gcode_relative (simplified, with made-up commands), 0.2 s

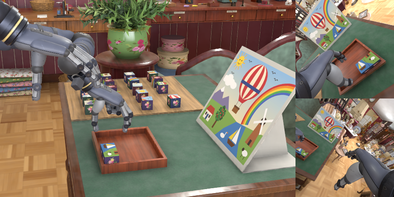R 444 -195 313, 20 7 -98, 93 32 21, 96, tips 15 -12 123, 21 106 124, 4 106 125, -13 107 122, -28 104 102. L 474 130 83, -2 5 -100, -98 -21 1, 67, tips 15 -6 124, 24 -88 126, 7 -88 126, -10 -42 64, -21 -39 58. Camera 670 -951 578, -8 93 -35, 100 9 2

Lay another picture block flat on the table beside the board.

T2 G91 G1 X-4.9 Y50.4 Z0.1 A2.8 B0.9 C-6.8 S67.1
T2 M100 (ring) 0.0 0.3 1.4
